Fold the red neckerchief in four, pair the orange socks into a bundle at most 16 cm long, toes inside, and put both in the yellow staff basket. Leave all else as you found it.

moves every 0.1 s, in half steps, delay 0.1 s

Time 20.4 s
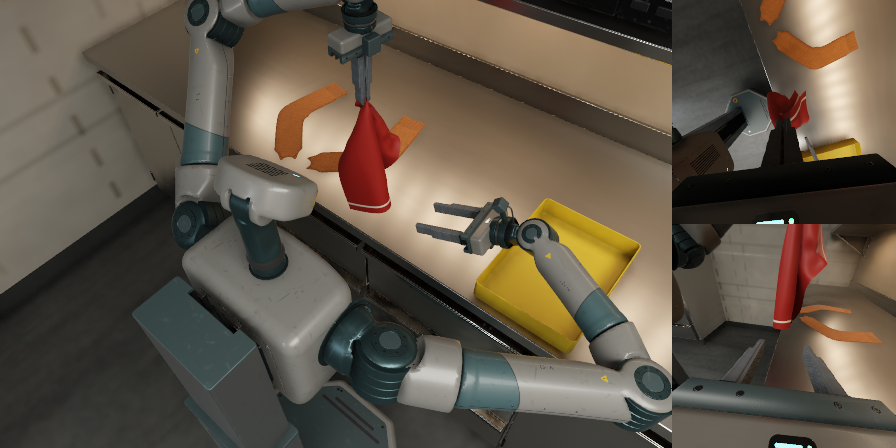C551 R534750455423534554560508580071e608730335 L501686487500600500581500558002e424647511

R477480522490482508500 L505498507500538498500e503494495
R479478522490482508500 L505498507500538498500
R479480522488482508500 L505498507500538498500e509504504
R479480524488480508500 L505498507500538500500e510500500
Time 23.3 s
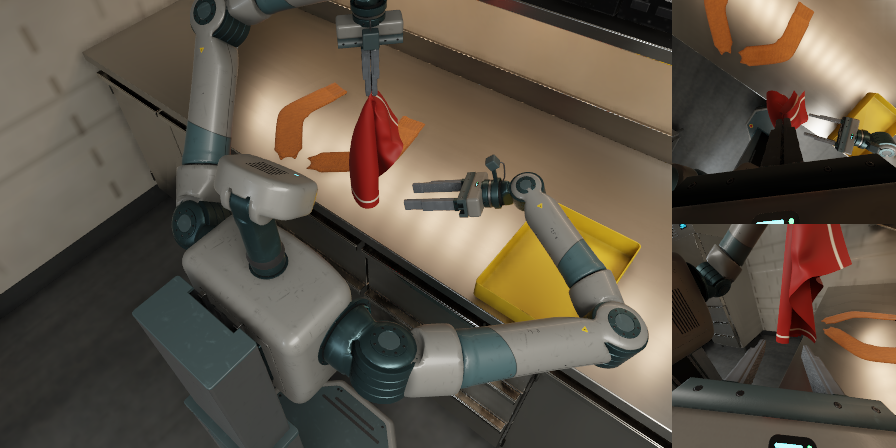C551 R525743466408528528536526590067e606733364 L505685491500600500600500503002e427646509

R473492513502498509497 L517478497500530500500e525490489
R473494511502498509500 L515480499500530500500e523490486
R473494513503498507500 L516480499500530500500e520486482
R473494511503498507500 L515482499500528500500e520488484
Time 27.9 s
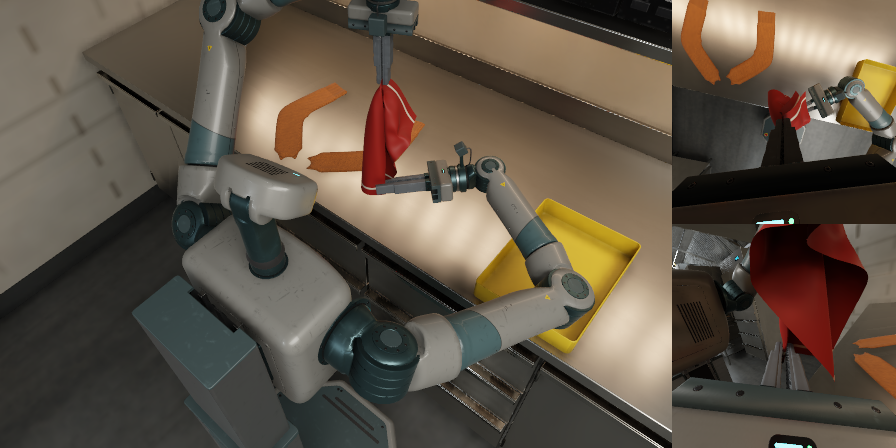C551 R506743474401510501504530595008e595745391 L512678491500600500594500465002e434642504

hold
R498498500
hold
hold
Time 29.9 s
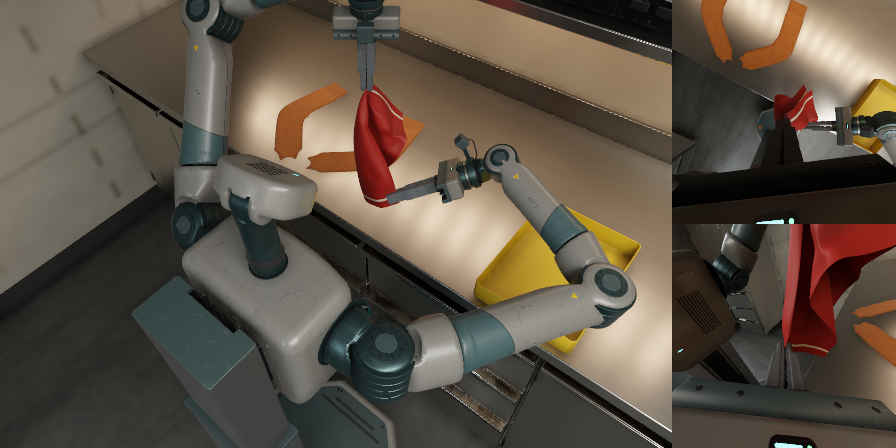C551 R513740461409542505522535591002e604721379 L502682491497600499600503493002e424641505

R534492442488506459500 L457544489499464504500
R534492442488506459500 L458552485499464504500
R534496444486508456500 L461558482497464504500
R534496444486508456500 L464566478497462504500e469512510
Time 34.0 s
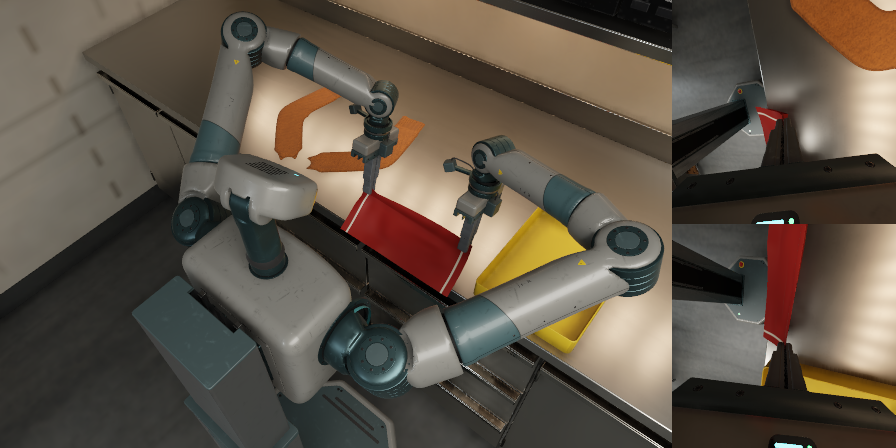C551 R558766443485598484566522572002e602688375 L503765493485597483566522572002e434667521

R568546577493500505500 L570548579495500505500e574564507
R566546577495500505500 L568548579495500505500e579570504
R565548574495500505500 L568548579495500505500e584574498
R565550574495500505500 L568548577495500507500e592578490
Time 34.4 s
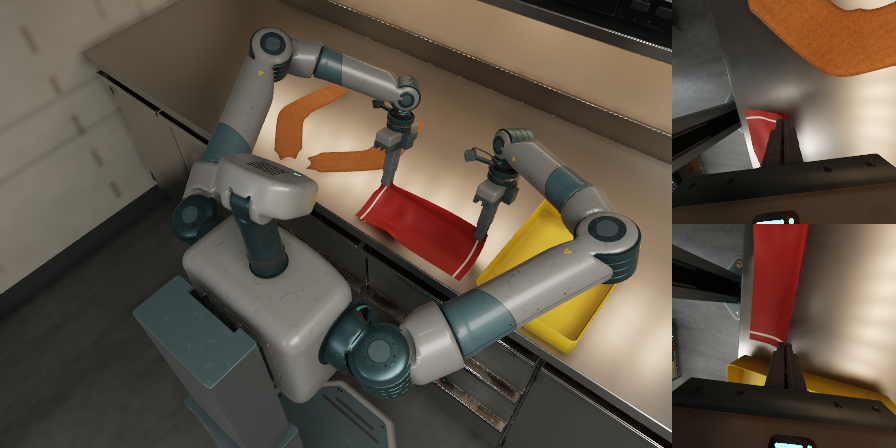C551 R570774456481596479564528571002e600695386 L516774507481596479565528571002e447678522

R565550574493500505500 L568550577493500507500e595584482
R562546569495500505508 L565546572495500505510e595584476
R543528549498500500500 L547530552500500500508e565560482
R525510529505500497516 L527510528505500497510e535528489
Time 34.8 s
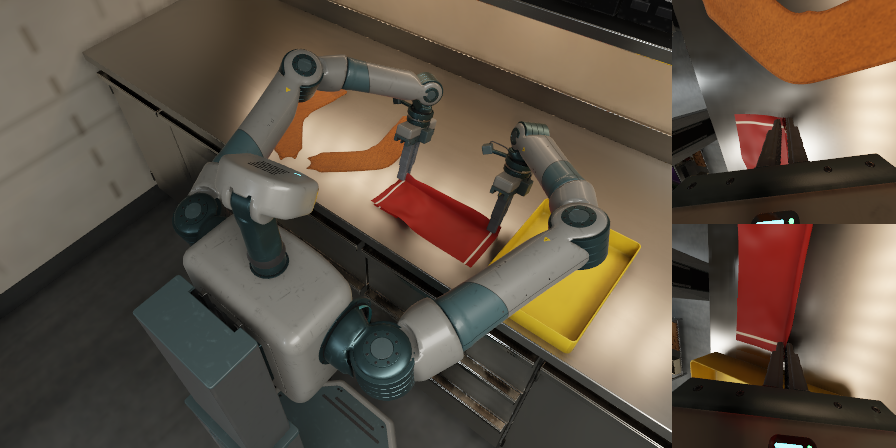C551 R581783468477594475563534570004e595704400 L527783519477594475563534570010e462692520

R510494512507500493500 L512494511507500493500e511504496
R506488509510500492500 L507488507508500491500e502494498
R516478522515500487500 L515478517513500488500
R527468536520502484500 L523466527520500484500
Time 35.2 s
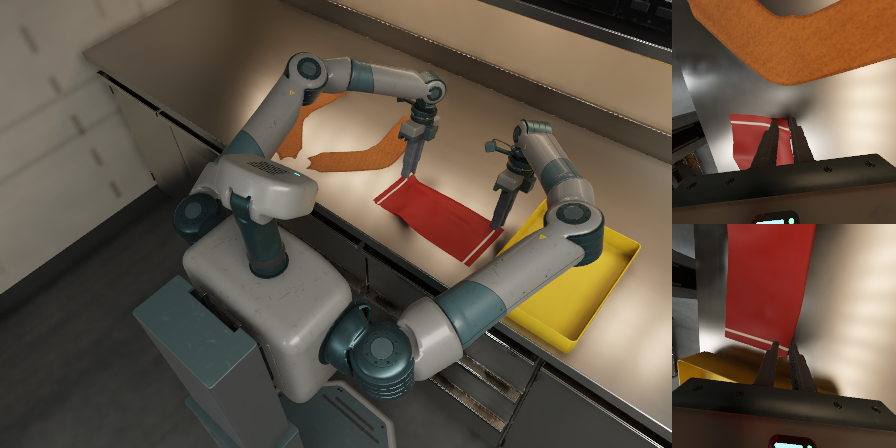C551 R585783472480596478564529571020e593705402 L531783524480596478565529571020e465693519

R521456539520510480500 L518456532522504480500
R502450531520520480500 L502450529522508480500
R477448522516530481500 L485448524518512483500
R461450513513538484500 L474450519513514486500
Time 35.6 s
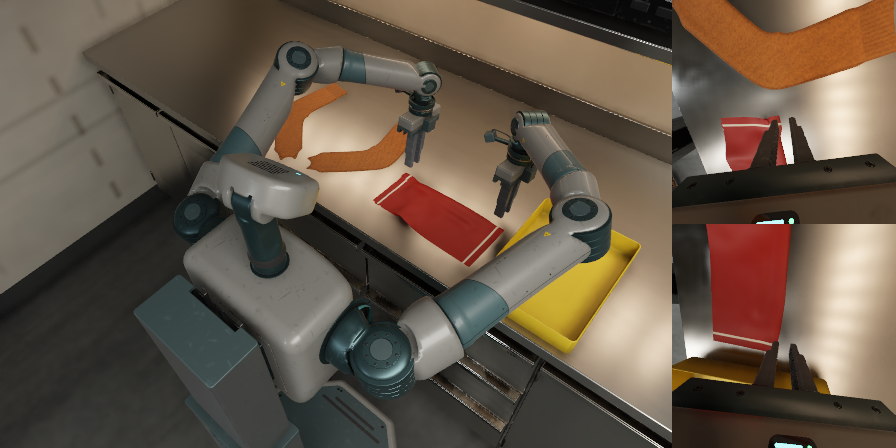C551 R588776478491599491572513568020e594699400 L534776529491599491569513571020e460686520

R452458507511542488500 L468458516511514488500e449464508
R452464505508542491503 L466464516508514489504
R452472505505542493500 L467470514507516493500
R454476505503544495500e486472509 L467474514505516495504
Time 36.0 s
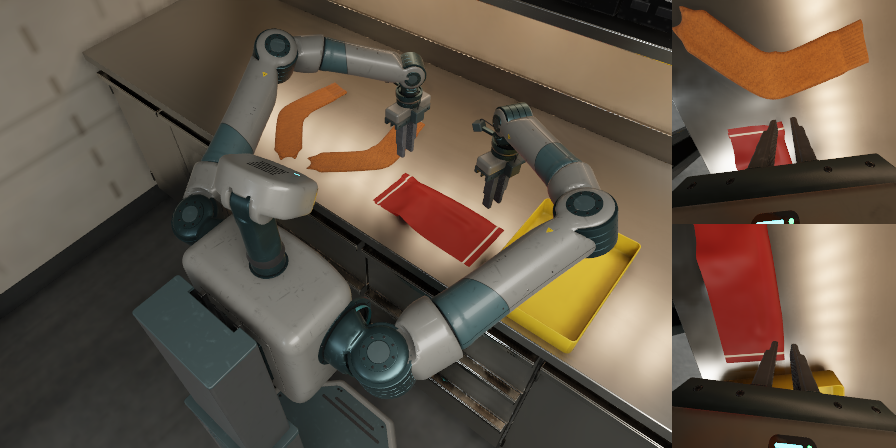C551 R580769480498600498587503549023e594691397 L529769532498600498576503565024e450679522

R454484505503544496500e482472517 L469482514503516496500
R456488503503544496505e484480517 L471486513502516498504
R456494503500544498500e484488519 L471490511500516498500
R459498502500544500503e484490521 L471494511500516500505
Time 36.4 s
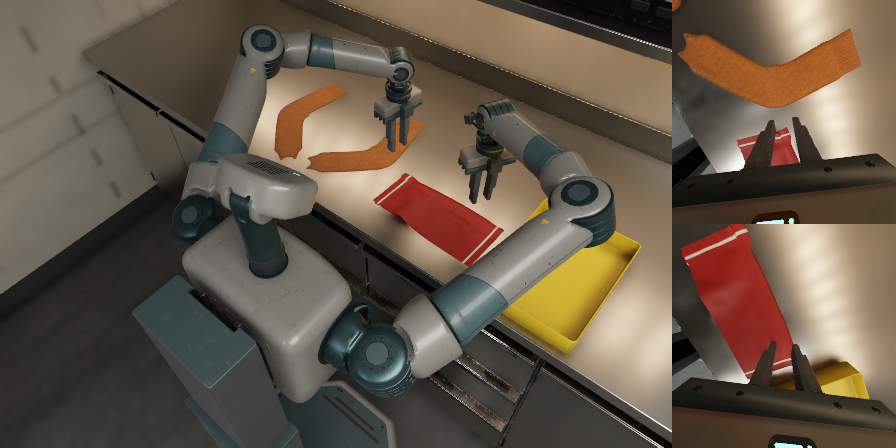C551 R572767481500600500597500524028e591686399 L523766535500600500582500557032e442676523

R459500502500544500500e484492521 L471496513500516500500
R458500504500544500503 L471496511500516500505
R458500504500544500500 L471496511500516500500
R458498504500544500503 L471496511500516500504
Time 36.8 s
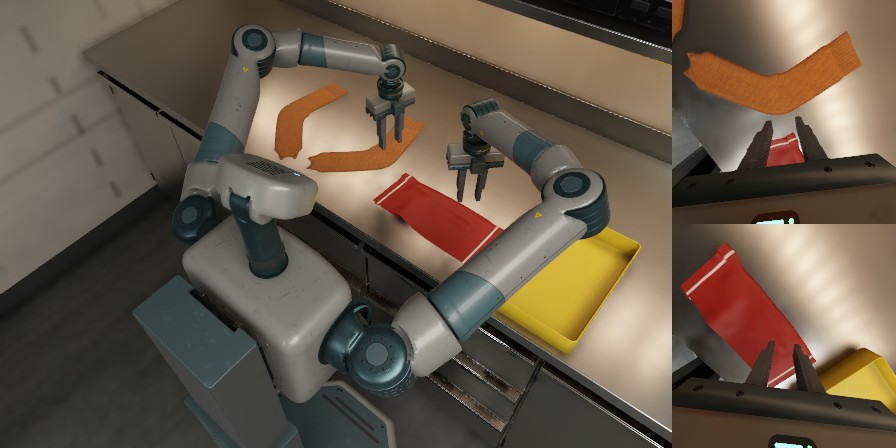C551 R565767483500600500600500496034e589684402 L519766538500600500587500549042e437677525

R459498502500544500500 L471496511500516500500
R459500502502544500503 L471496511500516500505
R461500502502544500500 L473496511500516500500
R461500502500544500503 L473496511502516500504
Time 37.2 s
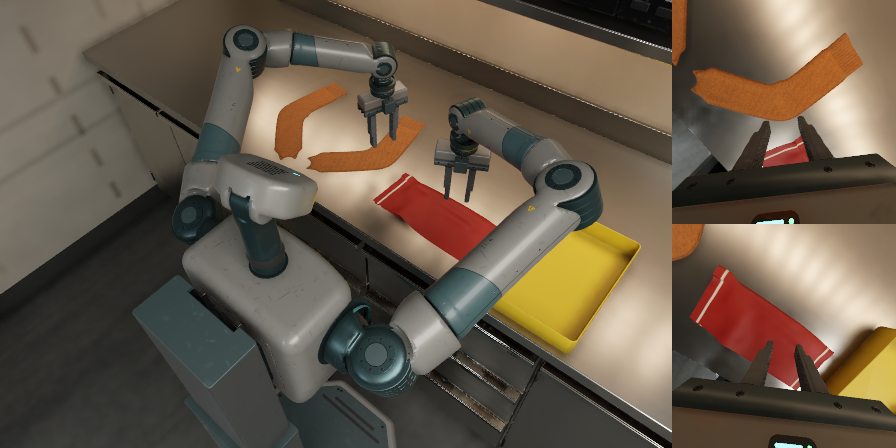C551 R558767484500600500595500470040e586681405 L514765540500600500592500540051e432677526

R459500502500544500500 L473496511502516500500
R459500502500544500503 L471496511500516500505e483502503
R458500504500544500500 L471496511500516500500
R461500502500540500500 L474496509500516500500
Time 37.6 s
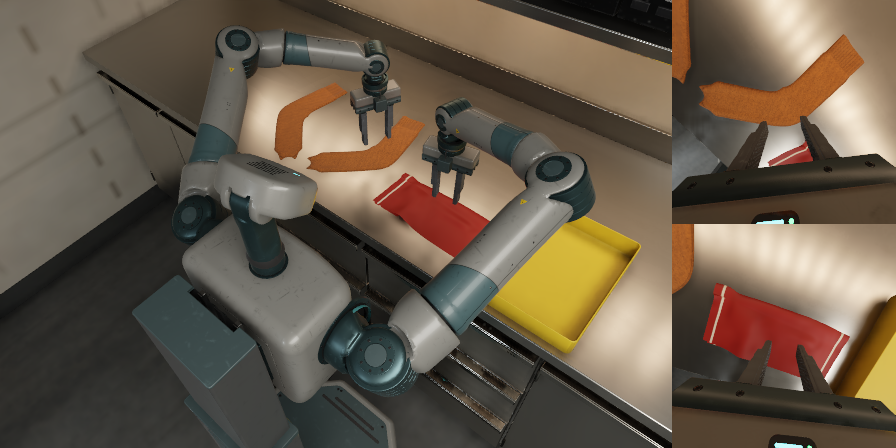C551 R552768485501600500585499448046e583679408 L510765542500600500595499532060e427678527

R473498501500528500500 L482494507
L491496502
hold
hold
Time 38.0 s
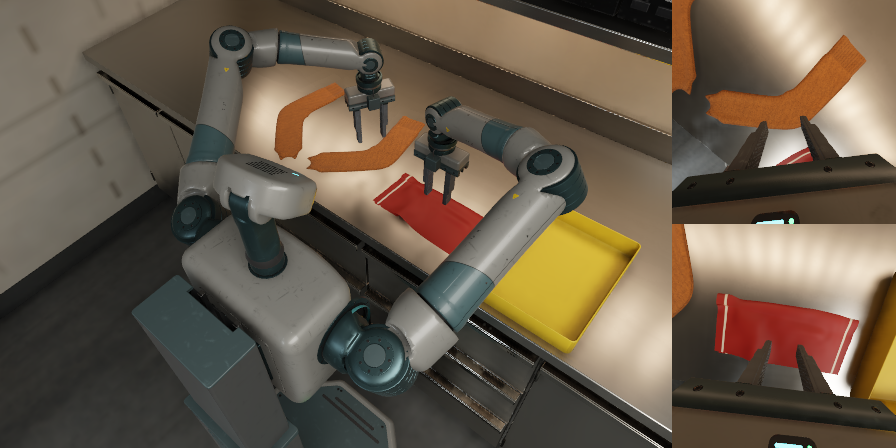C551 R546768486501600499574499433046e580678411 L506765544501600500597499525060e424678528

hold
hold
hold
L499496496
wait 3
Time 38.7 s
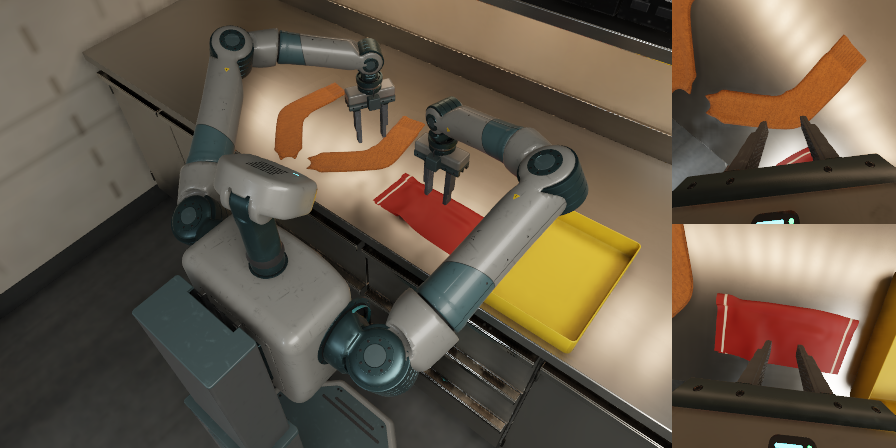C551 R546768485500600499574499433046e580678411 L506765544500600500597500525060e424678528

R504538501502506500500e499522514 L501498496
R507576505502508500500e502542521
R507590505500508500500
R505576505500506500500
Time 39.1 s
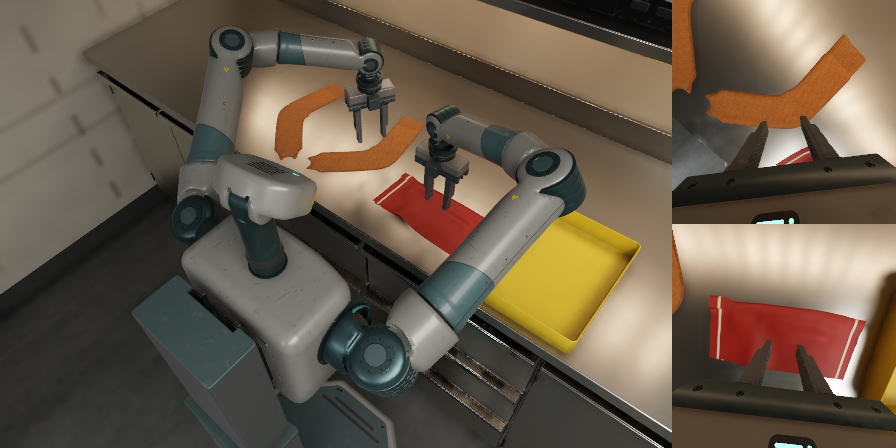C551 R547773486500600500572500431046e580680412 L506765544501600500597499525060e424678528

R502558500
R500546498
R499528496
hold
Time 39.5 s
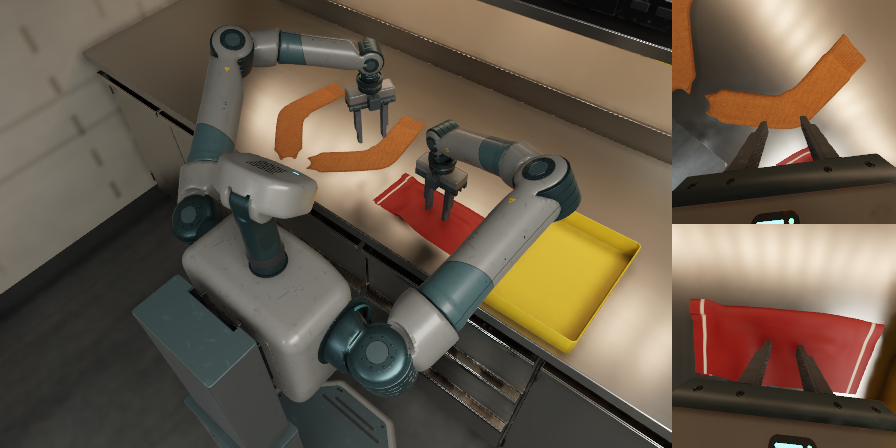C551 R548786487500600499570499429046e581687415 L506765544500600500597500525060e424678528

hold
hold
R501506496500494500500
R501506496500464500500
R501506496500430500500
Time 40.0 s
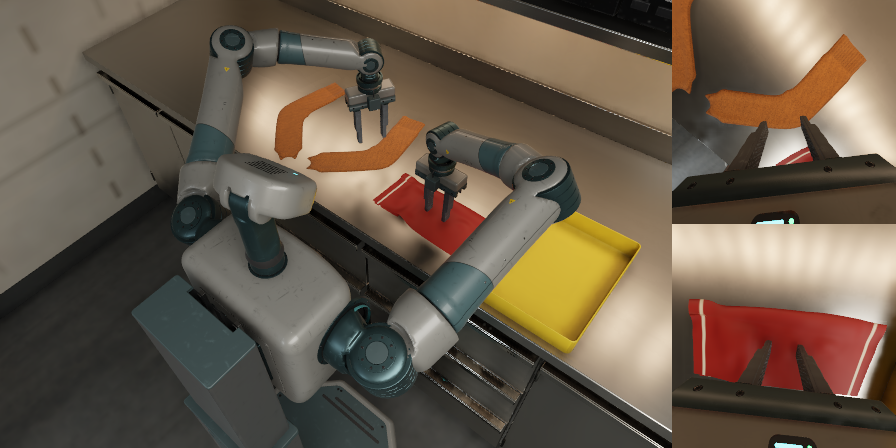C551 R547786487500600500571500430046e581688415 L506765544501600500597499525060e424678528

R501506496498406500500
R501506496498396500500
R499506496498392500500e506524499
R499506496500392500500
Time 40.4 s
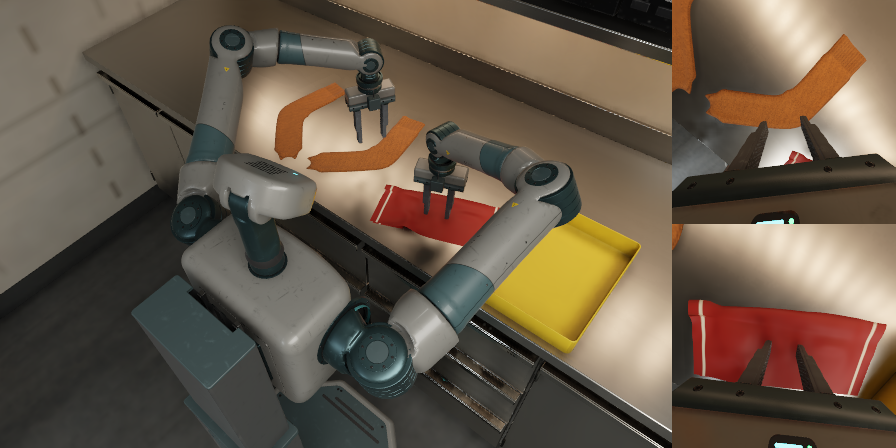C551 R547786487500600500596500470046e582691414 L506765544501600500597499525060e424678528

R501506496500392500500
R501506496500392500500
R501506494498392500500
R500506490500398500500e504514499
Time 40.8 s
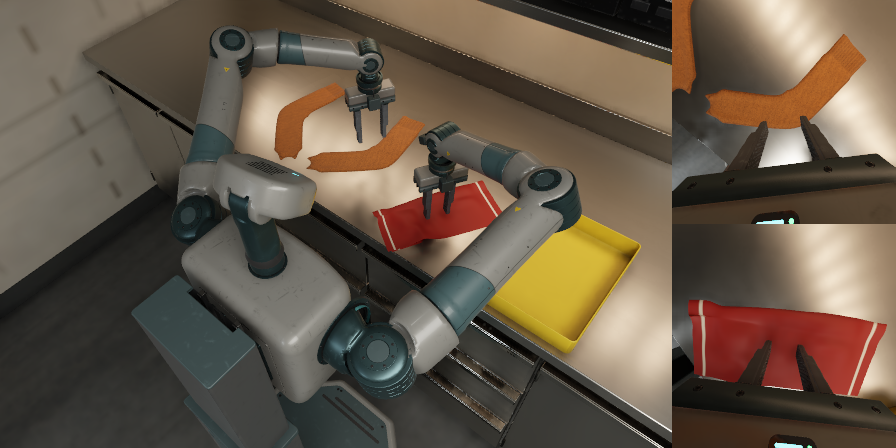C551 R547786487500600500594500534046e583694414 L506765544501600500597499525060e424678528

R497506463500428500500e516506483
R493506431
R490506406
R488506396
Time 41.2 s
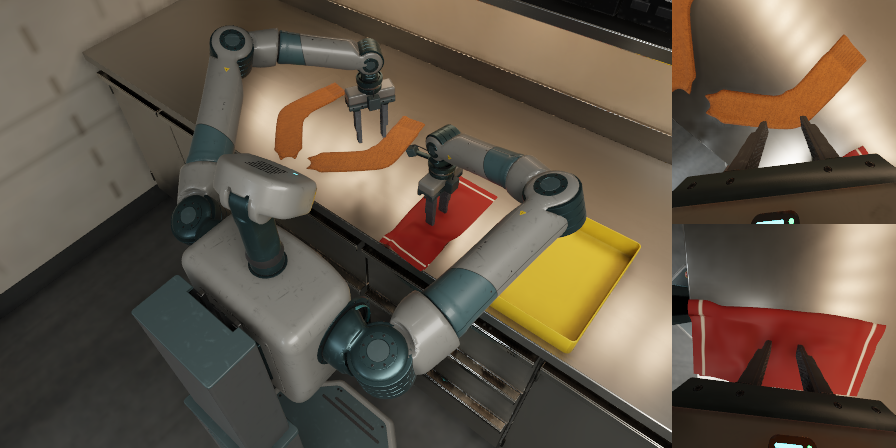C551 R547786483500600500569500573046e586694410 L506765544501600500597499525060e424678528

R489506394
R486506395
R488506398
R488506396e527490448
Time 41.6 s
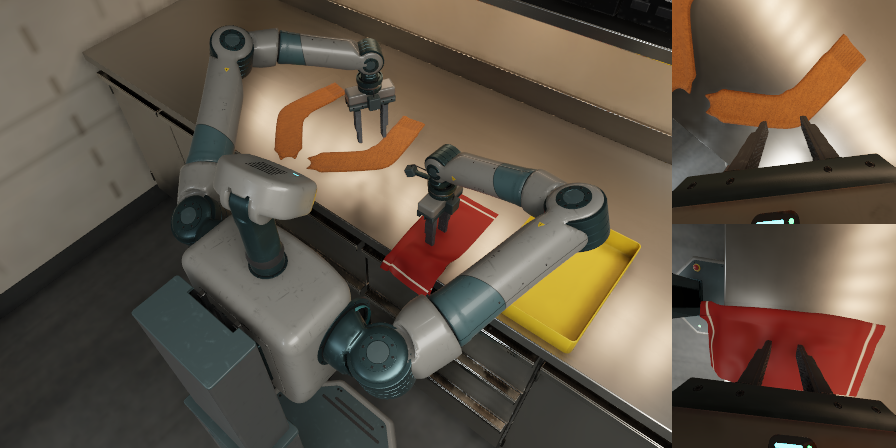C551 R544786465500600501568500574046e592692400 L506765544501600500597499525060e424678528

R488508396
R486508397
R484508419
R481508443500500498500
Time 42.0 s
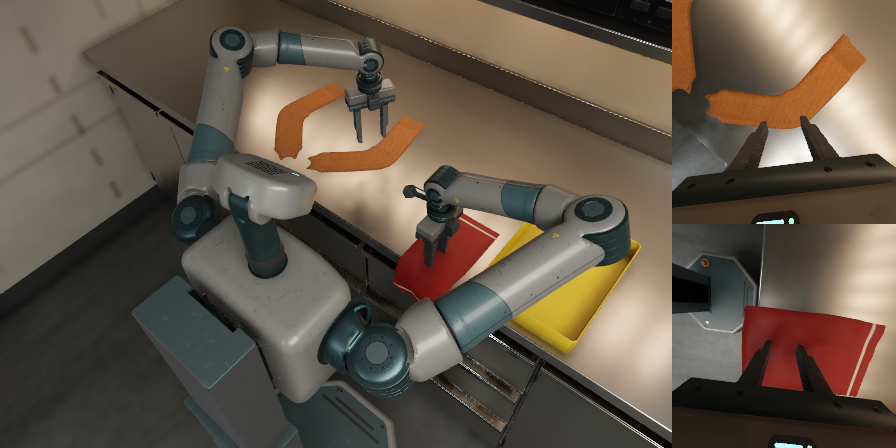C551 R542786449500600501568500574046e597690390 L506765544501600500597499525060e424678528

R486510469505500493500
R491512484513498486500
R498514491520498482500
R499518494523500478500
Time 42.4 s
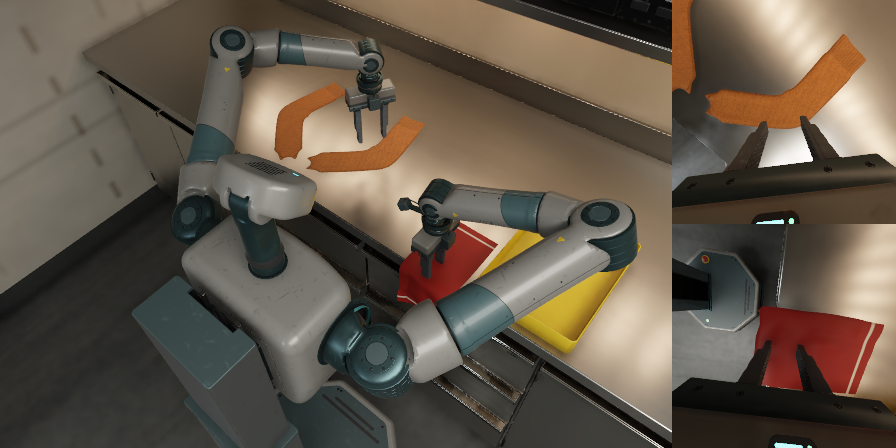C551 R539786442503600504568495574046e598688388 L506765544500600500597500525060e424678528

R500520498525500478500e489506526
R500512498520500482490
R499510496510500492490
R502508500498500500490
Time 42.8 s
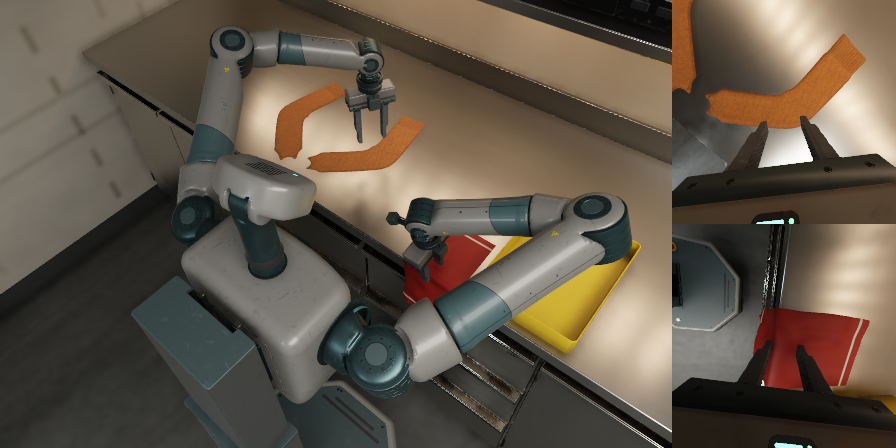C551 R538788441516597517565477572040e596688392 L506765544501600500597499525060e424678528

R502506498490500508500
R504504499487500512490
R504504501487502512500
R504504501488502510490
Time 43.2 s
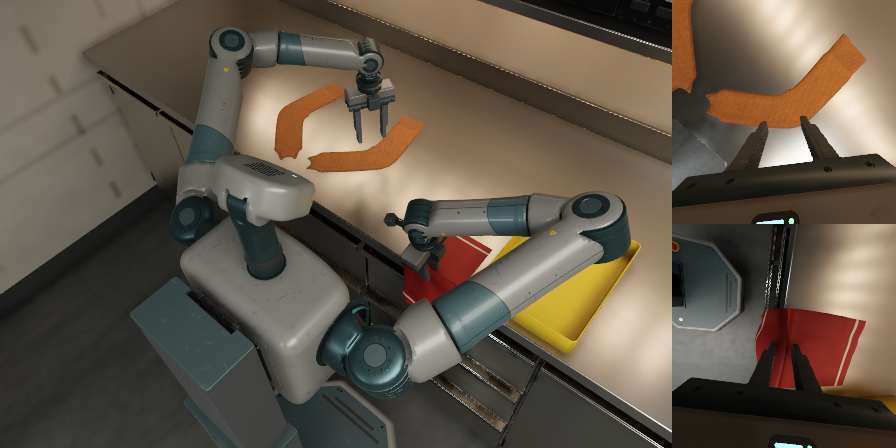C551 R537787440513598515566480573028e596687391 L506765544501600500597499525060e424678528

R502504500490500508490
R505506503495500505490
R504506501497500504490
R505506503500500502493
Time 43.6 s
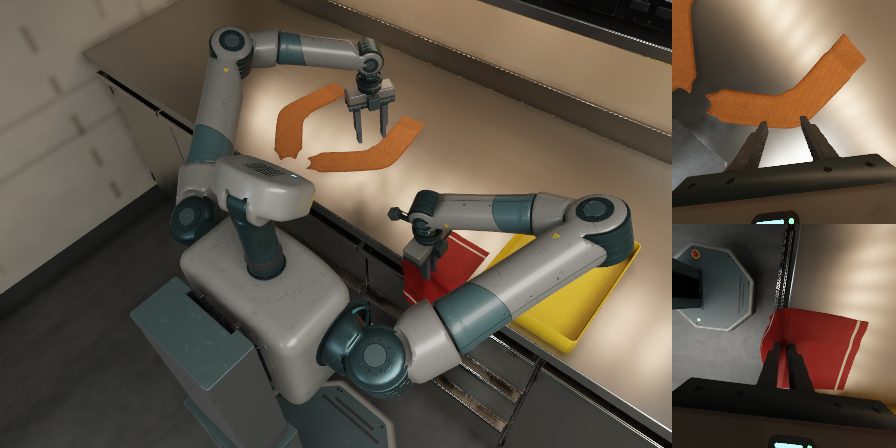C551 R536787439507599508567490574014e597687390 L506765544501600500597499525060e424678528

R504506501498500502500
R505506503
R504506501500500500500e497498504
R502506498500500500500
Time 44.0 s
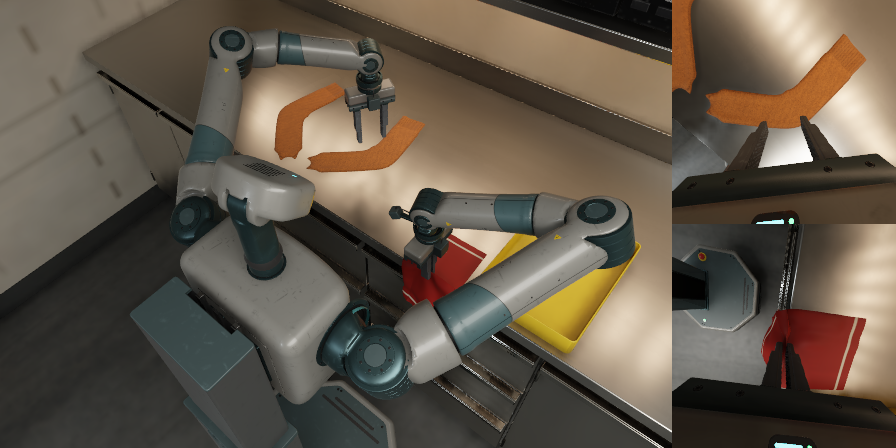C551 R536787438505600506567492574007e597688389 L506765544501600500597499525060e424678528

hold
hold
hold
R504504501498500502500
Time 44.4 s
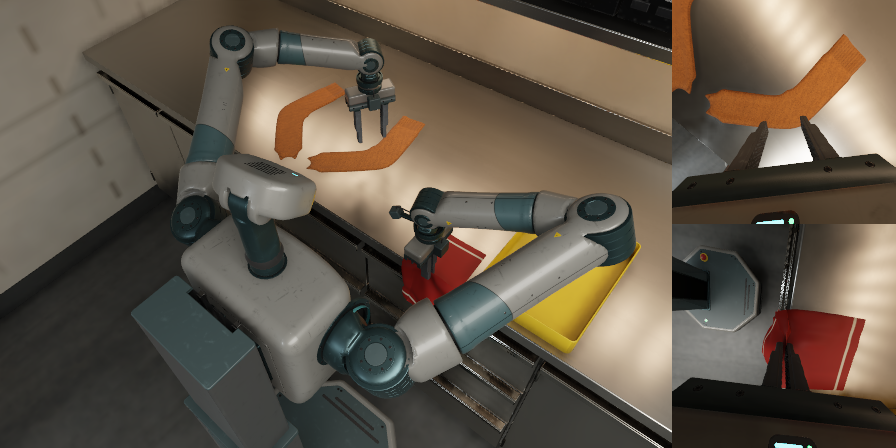C551 R536787438504600505567493574006e597687390 L506765544501600500597499525060e424678528

R502502500495500503500
R502502500495500505500
R502500498495500503500
hold
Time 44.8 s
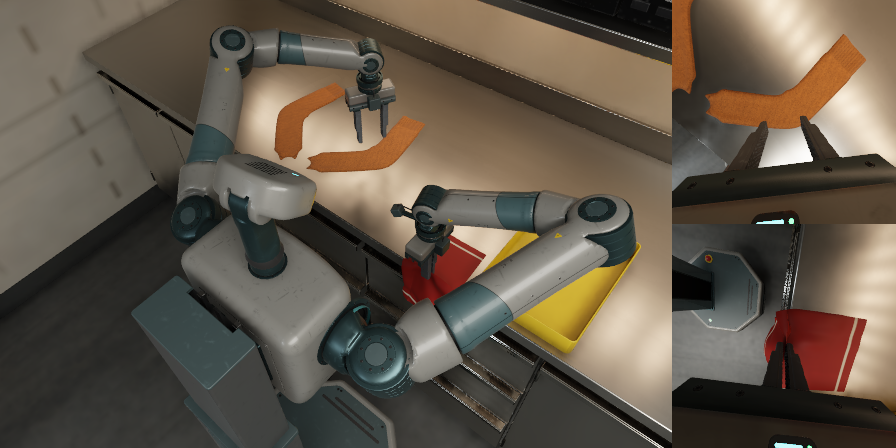C551 R536786438502600503567496574006e597687389 L506765544501600500597499525060e424678528

hold
R502500500500500500500
hold
hold
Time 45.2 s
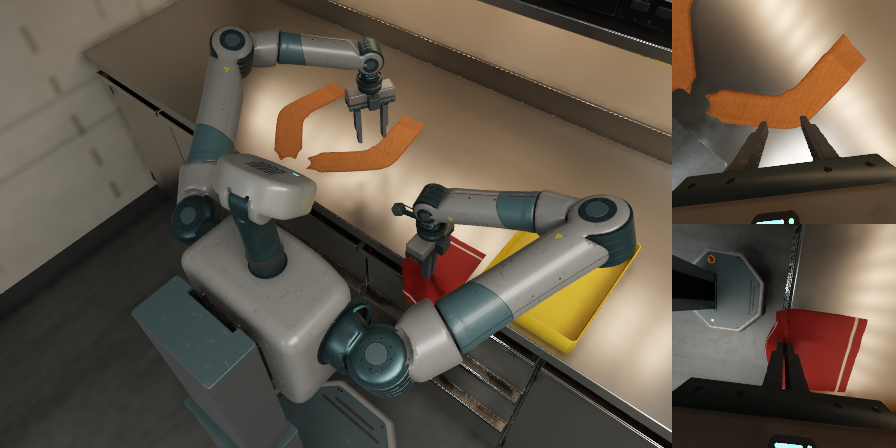C551 R535786438501600501567498574005e597687389 L506765544501600500597499525060e424678528

hold
R502498498500500500500
R502494498
R502492498500500500495
R504488501500500500500
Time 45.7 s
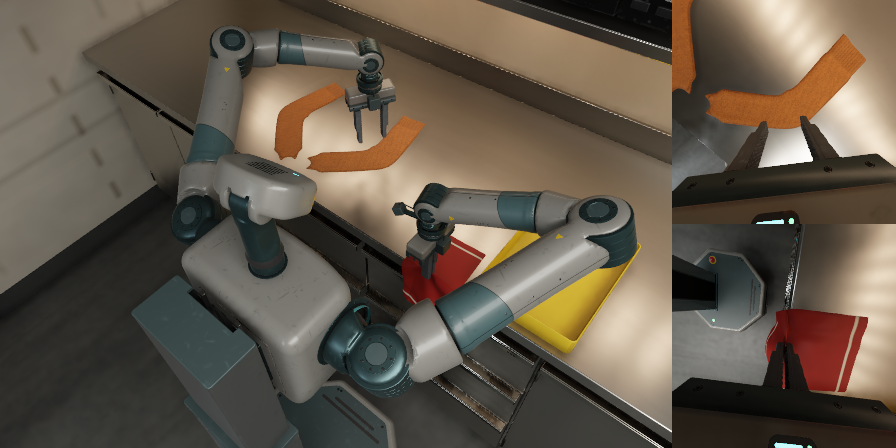C551 R536786438501600501567499574005e597687389 L506765544500600500597500525060e424678528

R509482508500500500500
R515476515
R524468525
R526466532
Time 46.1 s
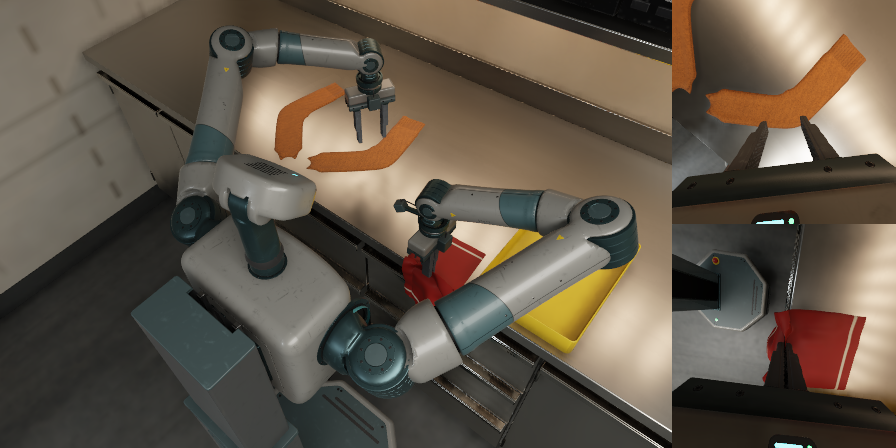C551 R537784439500600500567500574002e597686388 L506765544501600500597499525060e424678528

R515476517500500500500
hold
hold
hold
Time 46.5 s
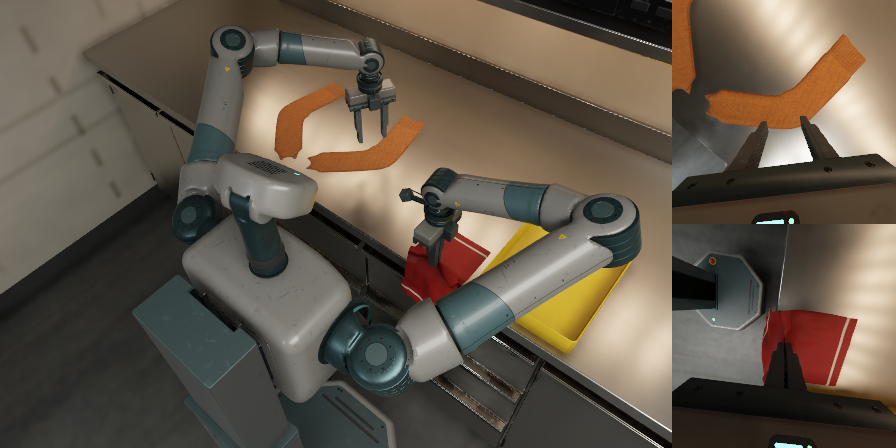C551 R540780442500600500567500574002e597684387 L506765544500600500597500525060e424678528

hold
hold
hold
R500500498
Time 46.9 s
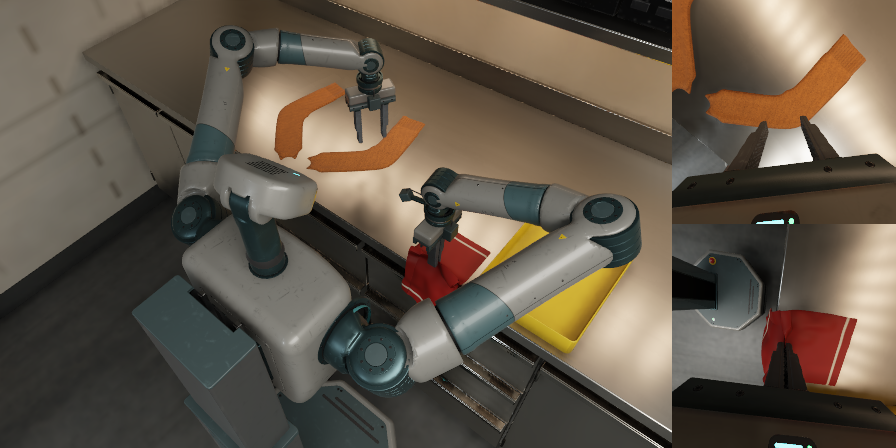C551 R540780442500600500567500574002e597684387 L506765544500600500597500525060e424678528

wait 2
R487472483498500502500
R474442468495500505500
R464418458493500507500e493450476
R462410456493500507500e491446474
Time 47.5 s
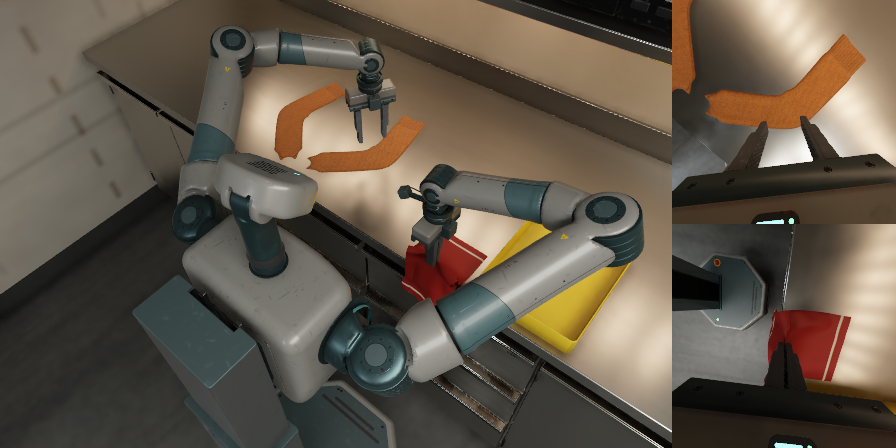C551 R537774439499600499567502574002e597682385 L506765544500600500597500525060e424678528

R466404458490500508500e489446473
R467402461490500508500
R469398463490500510500
R472410468490500508500
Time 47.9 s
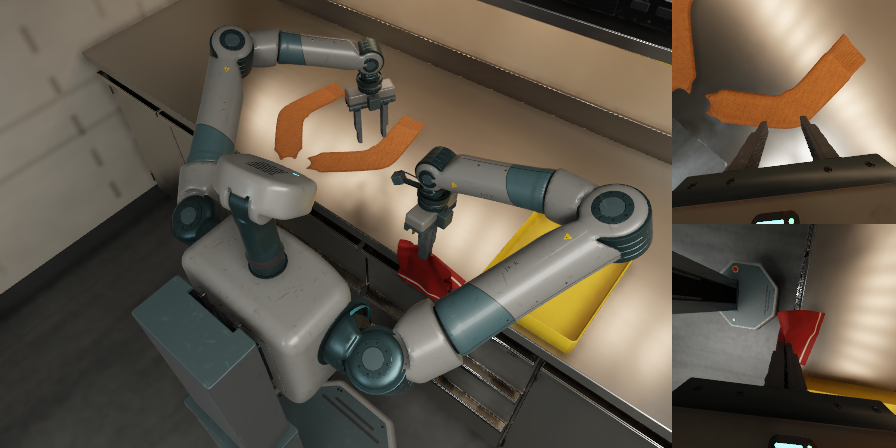C551 R531758433494600494567508574002e595672380 L506765544500600500597500525060e424678528

R491470486493500507500
R510538510e509532516
R537576540498500500500e515552527
R555574560502500498500e513554527
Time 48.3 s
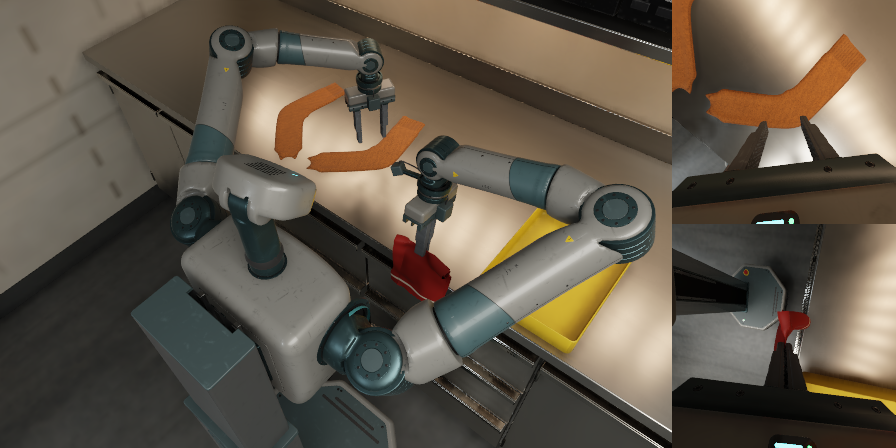C551 R530754432491599490567514573002e594669379 L506765544501600500597499525060e424678528

R567554575505500497500e509546524
R573536582507500495500e505536524
R577528585507500493500
R577530585507500493500
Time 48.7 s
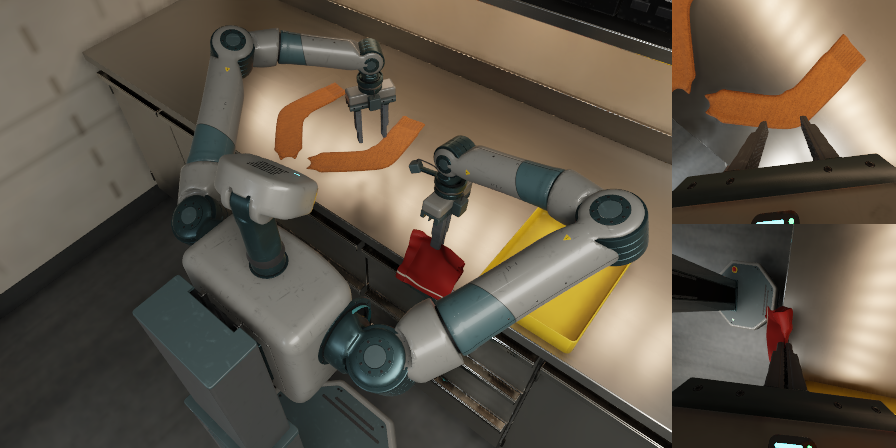C551 R542764445492599491567512573002e596677383 L506765544500600500597500525060e424678528

R573536582507500493500
R572540580507500493500
R567544575507500493500e493536537
R565546572e493536535
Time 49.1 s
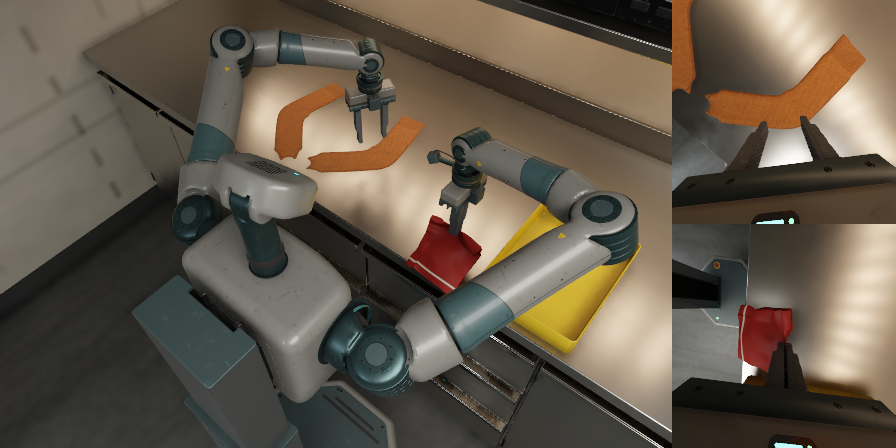C551 R555771459495600494567508574002e596684388 L506765544500600500597500525060e424678528

R563548570507500493500
R563548570507500493500
R563552570507500493500
R560548567507500495510
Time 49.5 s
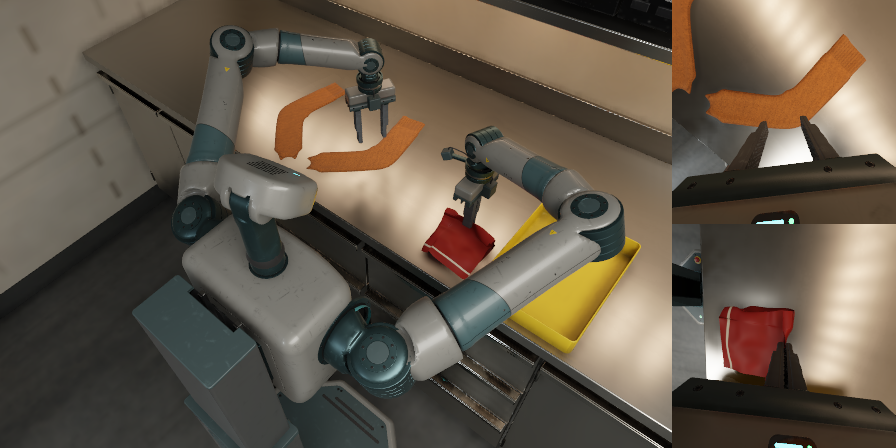C551 R565778470498600497568504574002e595690394 L506765544501600500597499525060e424678528

R542530547
R520508522503500496512
R505494505
R500482498502500498500
